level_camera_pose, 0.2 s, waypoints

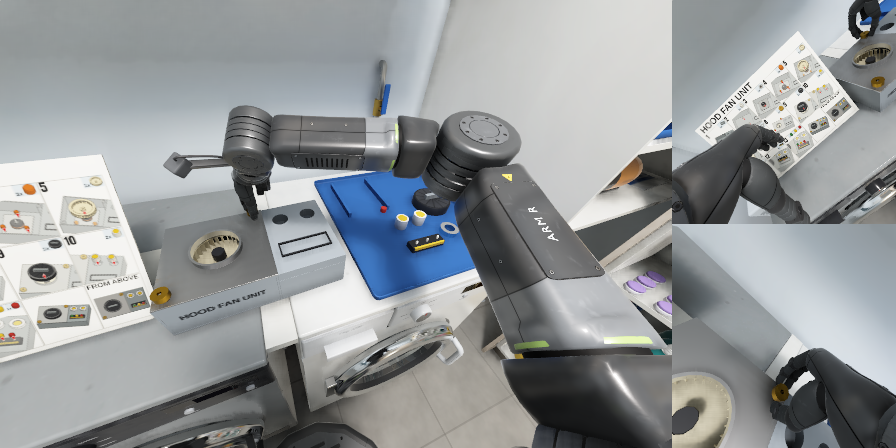R -176 330 401, 0 100 -1, -47 1 88, 25, tips 16 28 124, 24 67 126, 6 68 125, -11 43 56, -22 42 51. L -487 239 24, 0 100 0, 25 0 -97, 96, tips 15 12 123, 21 -106 124, 4 -106 125, -13 -107 122, -28 -104 102. Base. Head -20 35. Camera 443, 3 67 74, 100 -5 0
R456582350500600499453501588025t500500500i500500500m500500500r500500500l500500500 L378560256500600500525500403096t500500500i500500500m500500500r500500500l500500500 B500500500 E500500

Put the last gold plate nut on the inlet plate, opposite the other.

R456582351500600500404500527024t500501500i501498500r500499502l501500500 L378560256500600500526500403096 E503500
